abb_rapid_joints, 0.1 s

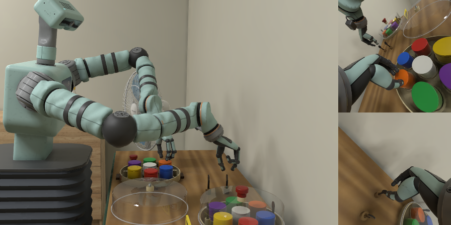R joints 65 50 -52 81 71 -77 66, 644 -233 942, 0 0 -100, 100 -1 0, 8, tips 13 24 104, 13 55 105, 5 36 62. L joints 109 35 -111 106 63 -33 78, 455 -44 923, 0 0 -100, -62 78 0, 22, tips 13 -22 104, 18 -56 106, 4 -57 105. Torso joints 260. Base. Camera 348 -1365 1330, 9 98 -18, 100 -9 2
T_ROB_R: MoveAbsJ [65.4,50.0,-51.7,80.5,70.8,-77.3,66.4], vmax, fine, tool0;
T_ROB_R: g_MoveTo 8.5;
T_ROB_R: Set_thumb [12.8,24.5,104.0];
T_ROB_R: Set_index [13.4,54.6,104.7];
T_ROB_R: Set_middle [5.2,36.5,62.4];
T_ROB_L: MoveAbsJ [108.9,34.7,-111.2,105.8,63.0,-33.4,78.0], vmax, fine, tool0;
T_ROB_L: g_MoveTo 21.6;
T_ROB_L: Set_thumb [12.7,-22.1,104.3];
T_ROB_L: Set_index [17.7,-55.9,105.5];
T_ROB_L: Set_middle [3.7,-56.5,105.0];
Set_torso [260.0];
Set_base [0.0,0.0,0.0];

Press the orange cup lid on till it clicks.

T_ROB_R: MoveAbsJ [65.4,49.9,-51.7,80.4,70.8,-77.3,66.3], vmax, fine, tool0;
T_ROB_R: g_MoveTo 10.7;
T_ROB_R: Set_thumb [12.7,22.8,104.3];
T_ROB_R: Set_index [13.2,55.9,104.9];
T_ROB_R: Set_middle [5.1,36.6,62.8];
T_ROB_L: MoveAbsJ [108.8,34.7,-111.1,105.8,62.9,-33.5,78.1], vmax, fine, tool0;
T_ROB_L: g_MoveTo 21.7;
T_ROB_L: Set_thumb [12.3,-22.6,104.9];
T_ROB_L: Set_index [17.8,-55.8,105.6];
T_ROB_L: Set_middle [3.7,-56.3,105.8];
